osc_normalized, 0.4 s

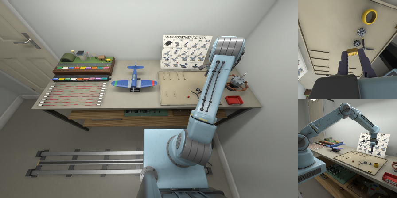R 604 -292 138, -3 0 -100, -90 -43 3, 24. Base. Camera 9 184 722, 53 0 -85, -1 -100 0

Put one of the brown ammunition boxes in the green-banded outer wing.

[-0.035, 0.604, 0.042, 0.014, 0.028, 0.245, 1.00, 0.000, 0.000, 0.000]
